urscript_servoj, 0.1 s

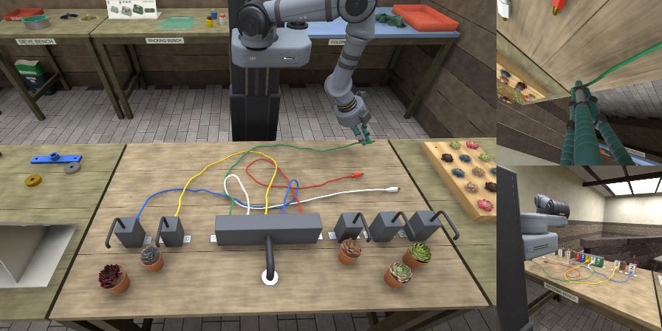R joints 5 -71 67 120 -11 -48 98, 329 413 66, -2 57 -82, 3 -82 -57, 12. Torso joints 906. Base. Camera 1082 -66 719, -69 2 -72, 3 100 0
servoj([0.0945, -1.2306, 1.1720, 2.0912, -0.1890, -0.8407, 1.7064])
rq_move(232)
set_torso([0.906])
set_base([0.000, 0.000, 0.0000])

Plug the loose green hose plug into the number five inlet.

servoj([0.1332, -1.3041, 1.0711, 2.1922, -0.0093, -0.8559, 1.7399])
rq_move(255)
set_base([0.000, 0.000, 0.0002])
